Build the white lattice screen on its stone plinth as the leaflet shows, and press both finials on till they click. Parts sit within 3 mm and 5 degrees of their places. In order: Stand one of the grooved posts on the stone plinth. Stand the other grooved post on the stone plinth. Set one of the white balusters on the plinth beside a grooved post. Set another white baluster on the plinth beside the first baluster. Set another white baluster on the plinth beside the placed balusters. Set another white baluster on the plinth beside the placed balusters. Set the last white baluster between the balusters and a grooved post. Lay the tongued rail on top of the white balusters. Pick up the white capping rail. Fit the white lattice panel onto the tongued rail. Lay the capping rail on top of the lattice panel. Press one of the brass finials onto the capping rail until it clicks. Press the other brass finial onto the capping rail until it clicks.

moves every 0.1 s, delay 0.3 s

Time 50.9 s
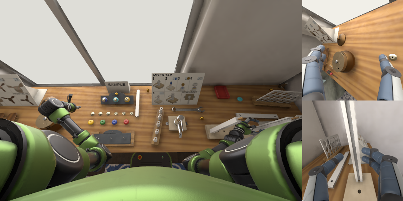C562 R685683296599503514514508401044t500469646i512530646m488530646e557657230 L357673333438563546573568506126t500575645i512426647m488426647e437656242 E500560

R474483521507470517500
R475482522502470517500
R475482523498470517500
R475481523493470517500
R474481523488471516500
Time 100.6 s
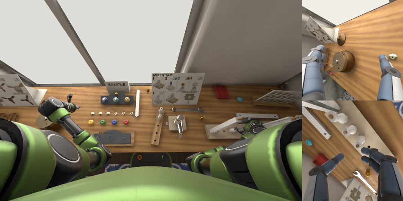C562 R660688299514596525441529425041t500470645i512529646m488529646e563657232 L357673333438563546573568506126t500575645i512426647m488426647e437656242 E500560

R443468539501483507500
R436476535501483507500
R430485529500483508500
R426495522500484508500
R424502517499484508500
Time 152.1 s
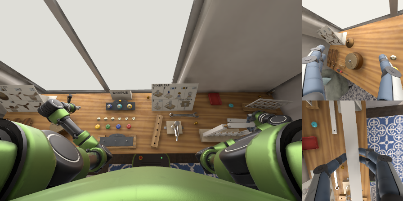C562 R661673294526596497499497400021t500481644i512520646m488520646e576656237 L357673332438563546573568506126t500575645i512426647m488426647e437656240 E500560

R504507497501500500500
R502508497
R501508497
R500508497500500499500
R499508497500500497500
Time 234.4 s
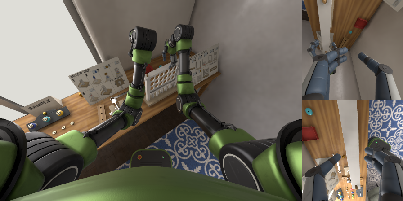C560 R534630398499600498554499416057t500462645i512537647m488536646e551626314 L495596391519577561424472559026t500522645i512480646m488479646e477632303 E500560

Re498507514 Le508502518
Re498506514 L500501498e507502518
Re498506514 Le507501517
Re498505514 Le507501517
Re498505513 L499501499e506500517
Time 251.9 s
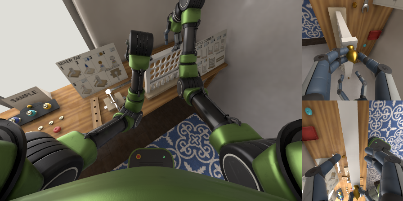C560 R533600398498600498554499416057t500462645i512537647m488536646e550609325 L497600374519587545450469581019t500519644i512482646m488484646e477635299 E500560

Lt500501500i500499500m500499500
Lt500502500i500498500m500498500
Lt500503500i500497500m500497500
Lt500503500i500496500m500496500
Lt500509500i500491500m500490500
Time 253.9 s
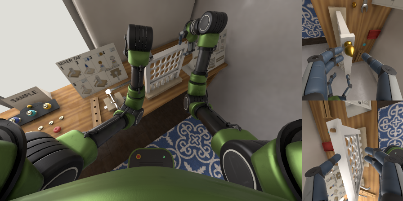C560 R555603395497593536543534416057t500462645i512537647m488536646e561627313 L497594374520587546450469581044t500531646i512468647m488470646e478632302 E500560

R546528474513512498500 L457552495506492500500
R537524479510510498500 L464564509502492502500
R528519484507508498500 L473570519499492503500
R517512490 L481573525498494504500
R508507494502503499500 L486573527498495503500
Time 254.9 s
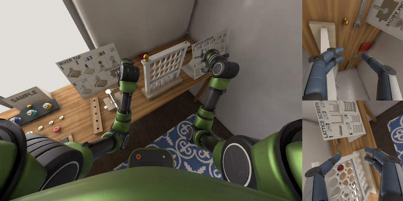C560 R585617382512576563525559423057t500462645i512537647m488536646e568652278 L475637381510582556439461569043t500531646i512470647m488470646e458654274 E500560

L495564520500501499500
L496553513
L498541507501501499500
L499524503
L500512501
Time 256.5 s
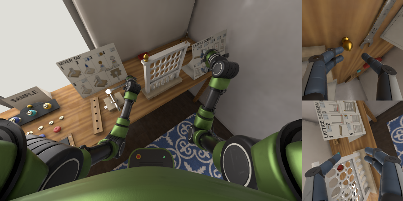C560 R585617382513576563525559423057t500462645i512537647m488536646e568652278 L472679392512582555439462570043t500531646i512470647m488470646e454657266 E500560

Li500499500
hold
hold
Li500497501
Lt500491500i500507501m500507501
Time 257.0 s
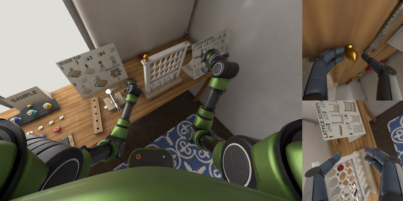C560 R585617382513576563525559423057t500462645i512537647m488536646e568652278 L472686392512582556439462569042t500531646i512472646m488470646e454657266 E500560

Lt500488500i500511501m500511501
Lt500487499i500511500m500511500
L499501499t500494500i500505500
Lt500500499i500499500m500506500
Lt500498499i500502499m500501500
Lt500490496i500508497m500506498
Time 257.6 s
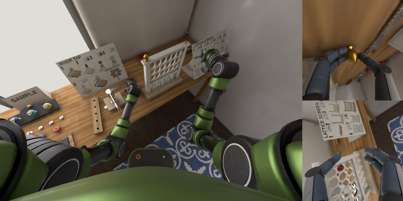C560 R585617382513577563525559423057t500462645i512537647m488536646e568652278 L472687392512582555439462570023t500520646i512480647m488480647e454657266 E500560

Lt500482493i500514495m500511495
Lt500484494i500513496m500511496
hold
hold
Lt500486495
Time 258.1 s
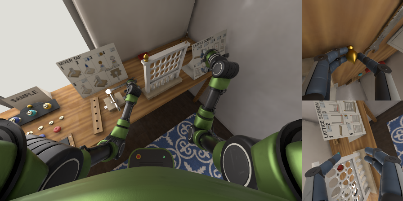C560 R585617382513576563525559423057t500462645i512537647m488536646e568652278 L472687392512582555439462570020t500518644i512481647m488482646e454657266 E500560

Lm500511496
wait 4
L500501500
hold
hold
L500492500
L501481501500499499500
L503465503500499496500
L506452505499498493500
L510440507498499489500t500485495i500515495m500513495
L514432509497501487500t500483493i500517493m500515494
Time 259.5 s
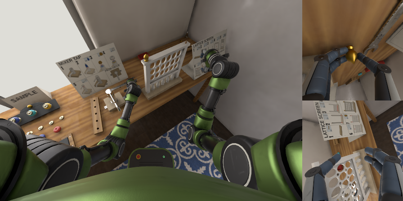C560 R585617382513577563525559423057t500462645i512537647m488536646e568652278 L472685392512582555439462569020t500518644i512481647m488482646e454657266 E500560

L518427512498503487500t500481492i500519492m500516493
L521426513499505488500
L524427514499507489500i500519493
L527428515499509491500
L531431516500510494500
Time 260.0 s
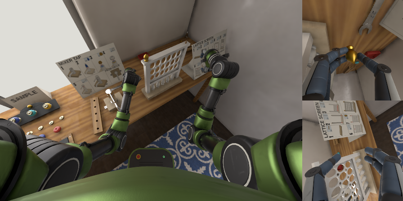C560 R585617382513576563525559423057t500462645i512537647m488536646e568652278 L478656396525581553434475570019t500518644i512481647m488482646e457652279 E500560

L536434518500511496500
L543439519500511499500
L549443520500512502500
L555448519501511504500
L560452518502511505500
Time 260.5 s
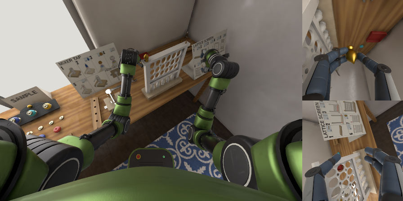C560 R585617382513576563525559423057t500462645i512537647m488536646e568652278 L490629402539578549440482578019t500518644i512481647m488482646e461643295 E500560

L563456515502510506500
L566459512502510506500
L568461510503510506500
L569464508503510505500
L570467506503509506500
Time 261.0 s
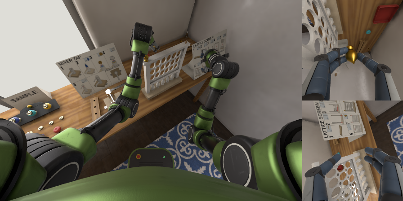C560 R585617382513576563525559423057t500462645i512537647m488536646e568652278 L516605411542580542457478587019t500518644i512481647m488482646e478621313 E500560

L570471504503509507500
L565481503502508508500
L557493503501507509500
L539507501500505508500
L521515500500503505500
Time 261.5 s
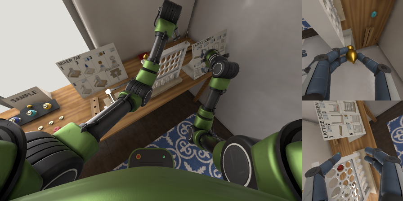C560 R585617382513576563525559423057t500462645i512537647m488536646e568652278 L544592414540583539470472591019t500518644i512481647m488482646e491605317 E500560

L507514499500501503500
hold
L499503499500500500500t500482493i500519492
hold
hold
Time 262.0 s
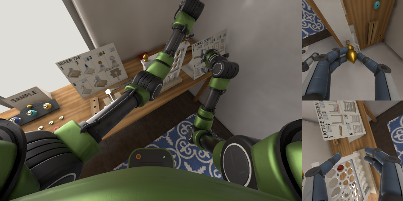C560 R585617382512576563525559423057t500462645i512537647m488536646e567652278 L560593415534587536480469593019t500518644i512481647m488482646e500594317 E500560

hold
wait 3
L497499498
hold
hold
L498500498
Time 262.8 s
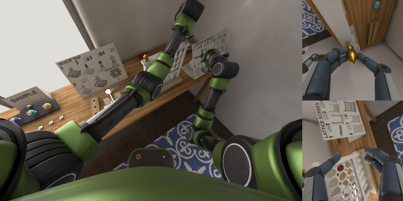C560 R585617382512577563525559423057t500462645i512537647m488536646e567652278 L560594415534587536480469593019t500518644i512481647m488482646e500594316 E500560

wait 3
L499501499499500501500
L500502500498500502500
L501503500498500502500
L500505499
L499506499499500501500
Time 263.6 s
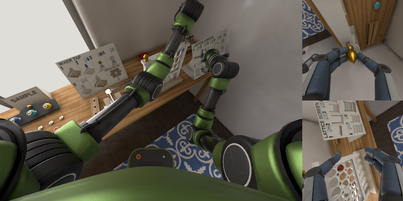C560 R585617382512576563525559423057t500462645i512537647m488536646e567652278 L560594415534587536480470593019t500518644i512481647m488482646e500594316 E500560

L499505499
L499504499
L499503498
L498504498
L498505498
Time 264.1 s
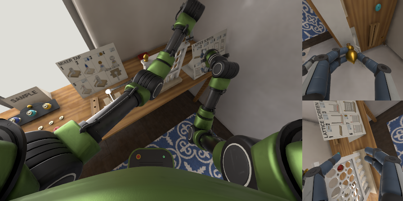C560 R585617382512577563525559423057t500462645i512537647m488536646e567652278 L560596416532589534481471594019t500518644i512481647m488482646e500592317 E500560

L498506499
L499506499
L499506499t500483494i500520492m500517493
L499504498
hold
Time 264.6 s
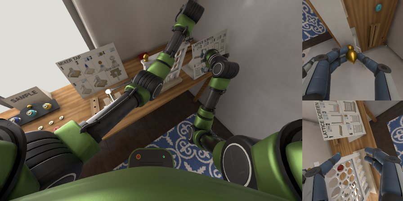C560 R585617382512576563525559423057t500462645i512537647m488536646e567652278 L560598415532589533481471594019t500518644i512481647m488482646e500593317 E500560

hold
hold
L498501499
L498503499
L498505499
L499506498
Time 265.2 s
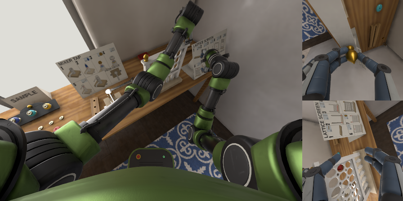C560 R585617382512576563525559423057t500462645i512537647m488536646e567652278 L560599415532589533481471594019t500518645i512481647m488483646e500594316 E500560

L499508498
L499510499
L499511499
L499513500
L499501500500500500500
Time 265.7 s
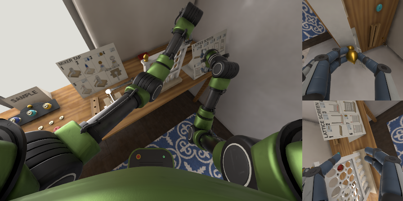C560 R585617382513576563525559423057t500462645i512537647m488536646e567652278 L560600416532588534481471594019t500518645i512481646m488483646e500595317 E500560

Li500518492m500515494
L499500500
hold
hold
hold
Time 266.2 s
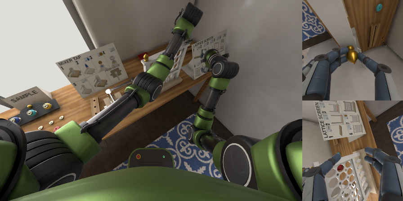C560 R585618382512577563525559423057t500462645i512537647m488536646e567652278 L560600416532588534481471594019t500519645i512482646m488483646e500595316 E500560

hold
Lt500483494i500517493m500514495
Lt500492498i500508498m500506498
Lt500501500i500499500m500499500
Lt500502500i500498500m500498500
Lt500503500i500497500m500498500
Lt500504500i500496500m500497500
Lt500510500i500490500m500490500
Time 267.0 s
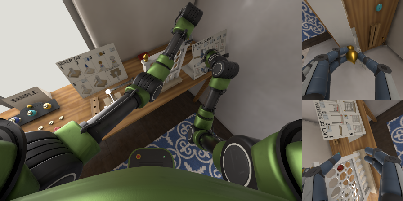C560 R585617382512576563525559423057t500462645i512537647m488536646e567652278 L560600416532588534481471594023t500520645i512480647m488481646e500595316 E500560

Li500492500
Lt500506500i500493500
Li500495500
Li500495500m500498500
hold
Li500496501
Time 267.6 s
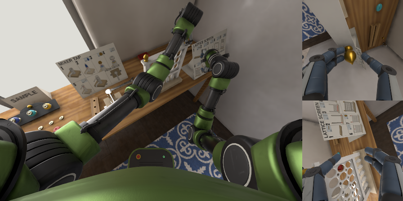C560 R585617382512576563525559423057t500462645i512537647m488536646e567652278 L560600416532588534481471594041t500530645i512473646m488472646e500595316 E500560

L499500498i500496501
hold
L499493498i500496501
L498484498
L498474494502500499500i500499500
L498467487504500498500i500502500
L498468470508501497500
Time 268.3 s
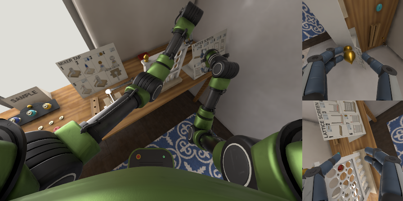C560 R585617382512577563525559423057t500462645i512537647m488536646e567652278 L560599415532588534481471594045t500531645i512468647m488470646e500595316 E500560

L497472451511502496500i500502500
L496480435511503496500
L494485426509503497500
L494489422507504498500
L493492422505505499500
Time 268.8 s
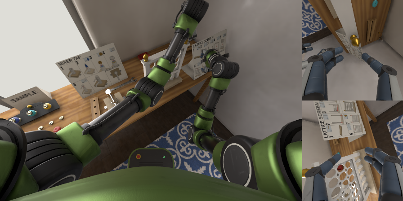C560 R585617382512577563525559423057t500462645i512537647m488536646e567652278 L560586405536583542481463591044t500531645i512469647m488470646e501600313 E500560

L492494426503505499500
L492495431502505500500
L493496443501505500500
L495497455501504500500
L496498472
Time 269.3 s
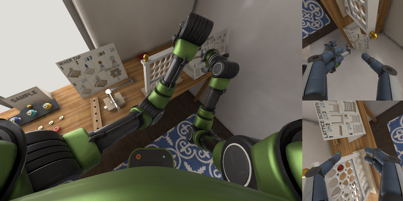C560 R585617382512577563525559423057t500462645i512537647m488536646e567652278 L557581371542577548485454588044t500531645i512470647m488470646e503621296 E500560

L497500485
hold
hold
hold
hold
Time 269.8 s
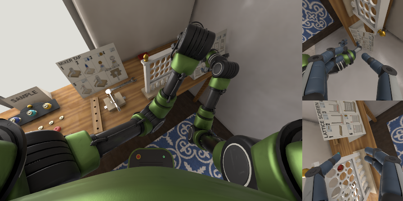C560 R585617382512577563525559423057t500462645i512537647m488536646e567652278 L555580359544577547488453588044t500531645i512470647m488470646e503624292 E500560

hold
hold
L500500499
hold
hold
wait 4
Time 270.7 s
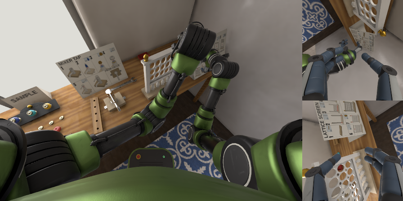C560 R585617382512576563525559423057t500462645i512537647m488536646e567652278 L556580359543577547488453588044t500531645i512470647m488470646e504624292 E500560

hold
hold
hold
hold
hold
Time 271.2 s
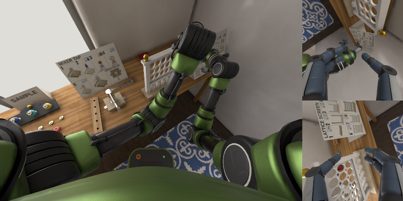C560 R585617382512576563525559423057t500462645i512537647m488536646e567652278 L556580359544577547488453588044t500531645i512470647m488470646e504624292 E500560

hold
hold
hold
hold
hold
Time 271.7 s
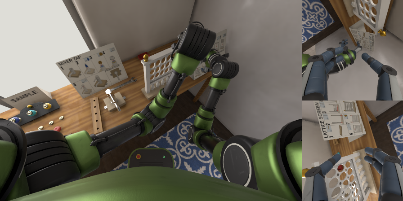C560 R585617382512576563525559423057t500462645i512537647m488536646e567652278 L556580359544577547488453588044t500531645i512470647m488470646e504624292 E500560

done
